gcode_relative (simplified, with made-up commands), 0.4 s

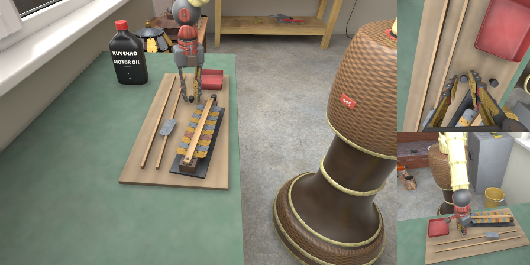R 666 -229 42, 0 1 -100, -100 -1 0, 29. Camera 824 507 504, -18 -74 -65, -97 26 -2

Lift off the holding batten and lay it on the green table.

G91 G1 X-2.5 Y25.2 Z49.7 A0.0 B-0.2 C-4.8 S28.6
